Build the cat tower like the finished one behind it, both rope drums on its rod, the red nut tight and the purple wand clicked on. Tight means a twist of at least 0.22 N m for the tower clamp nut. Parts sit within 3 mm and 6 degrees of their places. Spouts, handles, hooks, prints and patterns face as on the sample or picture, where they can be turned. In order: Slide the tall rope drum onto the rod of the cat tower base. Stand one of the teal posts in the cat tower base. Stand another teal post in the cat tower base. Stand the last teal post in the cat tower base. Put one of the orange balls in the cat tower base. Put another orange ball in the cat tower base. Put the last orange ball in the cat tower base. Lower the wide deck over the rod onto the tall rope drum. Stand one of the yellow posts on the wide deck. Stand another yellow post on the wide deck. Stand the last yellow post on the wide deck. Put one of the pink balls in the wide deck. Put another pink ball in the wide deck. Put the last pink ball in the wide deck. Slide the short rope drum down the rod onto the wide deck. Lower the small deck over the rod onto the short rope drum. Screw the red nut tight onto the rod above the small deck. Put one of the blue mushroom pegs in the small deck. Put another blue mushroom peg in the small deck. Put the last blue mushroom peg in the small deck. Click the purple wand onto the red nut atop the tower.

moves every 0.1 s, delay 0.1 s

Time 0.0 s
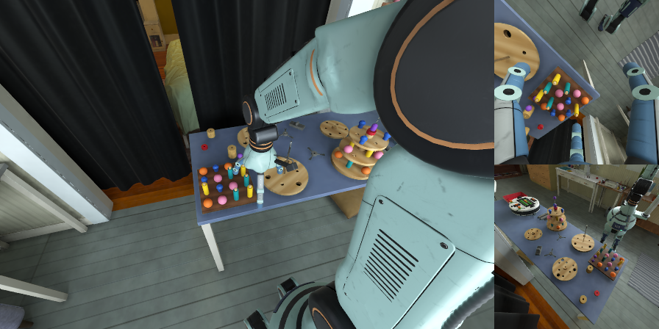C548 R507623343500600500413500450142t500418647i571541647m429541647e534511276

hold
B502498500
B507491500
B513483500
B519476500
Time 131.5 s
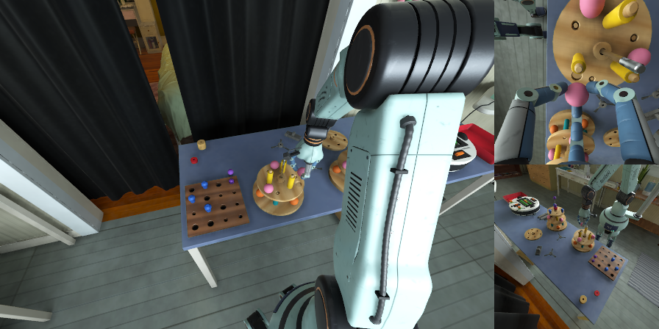C548 R552646370499600499510501599033t500476646i521513646m479513646e541524308

R499515499
R500504499
hold
hold
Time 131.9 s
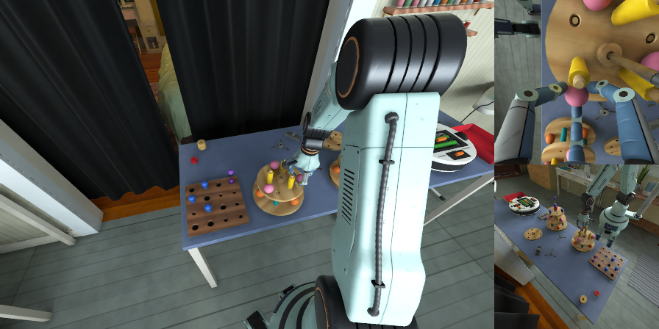C548 R551654370499600500509500600033t500476646i521512646m479512646e542527312

R500505500
R500510499
R499511499
R499509500501500499500
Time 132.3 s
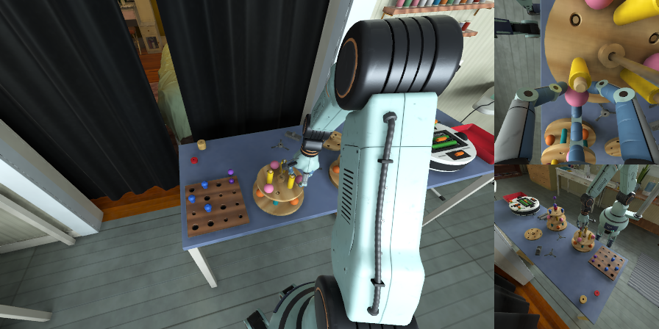C548 R551656370500600500509500600033t500476646i521512646m479512646e542528313

R500505500
R500502500500500500500
hold
R500500500
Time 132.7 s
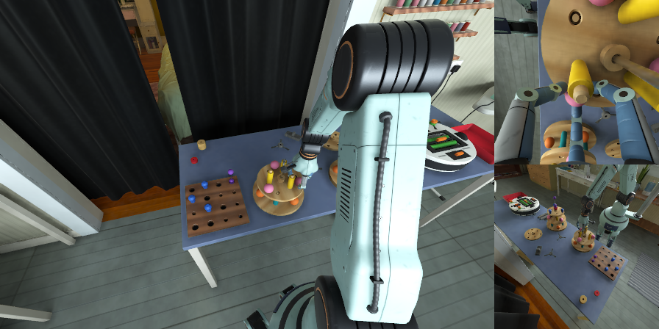C548 R551659370500600501509499600033t500476646i521512646m479512646e542529315

Rt500508498i490494496m510493496
Rt500503499i497498499m503498499
Rt500499500i501501500m499501500
Rt500497500i503502500m497502500
Rt500495500i504502500m496502500
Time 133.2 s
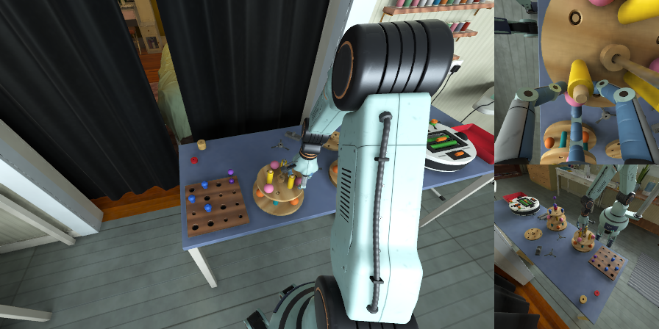C548 R551659370500600501509499600035t500475647i522513646m478513647e542529315

Rt500494500i505503500m495503500
Ri504502500m497502500
Ri502501500
R500498500
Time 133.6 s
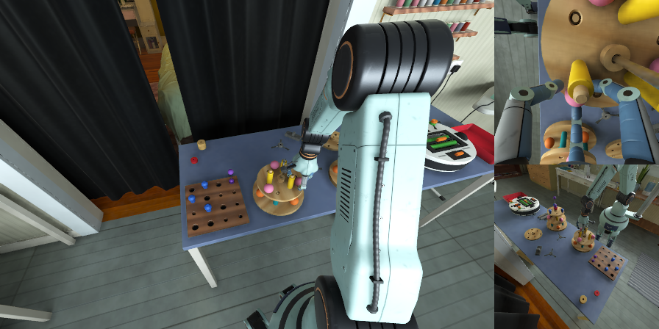C548 R551659370500600501509499600046t500469647i526516646m473516647e542529315

R500489500
R500477500
R500464500
R500454500
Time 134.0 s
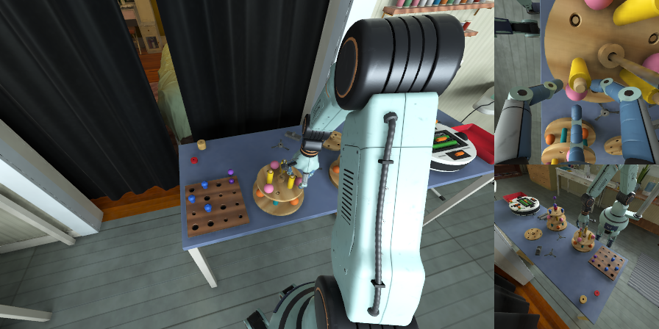C548 R551654370500600501509499600047t500468647i527516646m473516646e542527311

R497450501
R492451502
R483455505
R472462507
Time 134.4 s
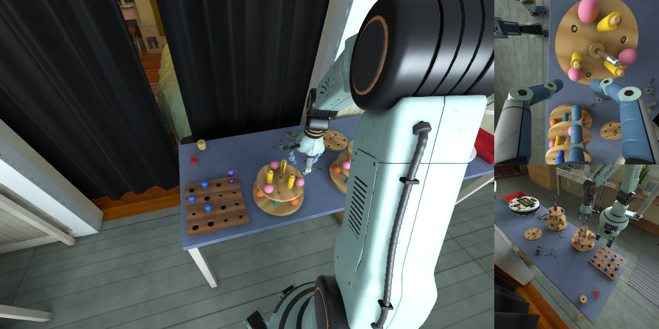C548 R550632370500600501509499600047t500468647i527516646m473516646e540519299

R461478510
R454493512
R453507513
R454516512
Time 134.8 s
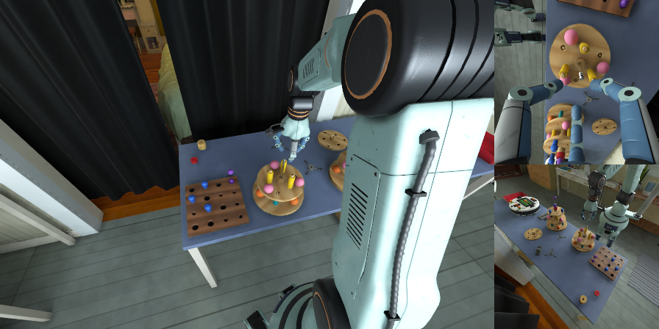C548 R534622374500600501509499600047t500468647i527516646m473516646e536518297

R458526511
R464534509
R473540507
R482543505
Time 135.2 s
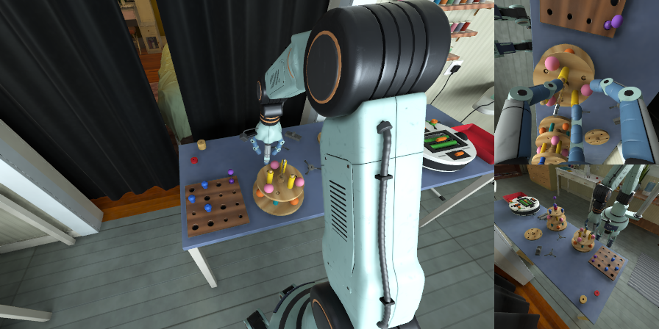C548 R515632379501600500509500600047t500468647i527516646m473516646e529524306

R491537502
R497527500
R500513500
hold
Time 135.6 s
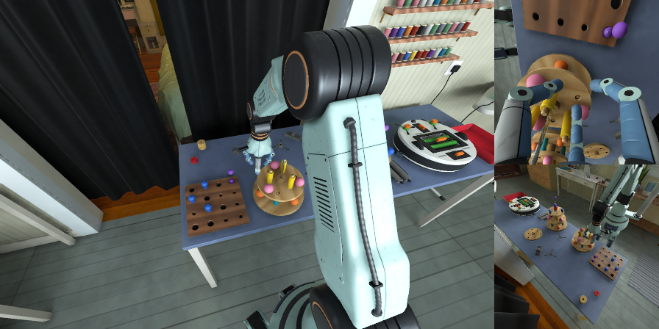C548 R510648380500600500510500600047t500468647i527516646m473516646e525531314

R500500500
hold
B501500500
B508499500
B521497500
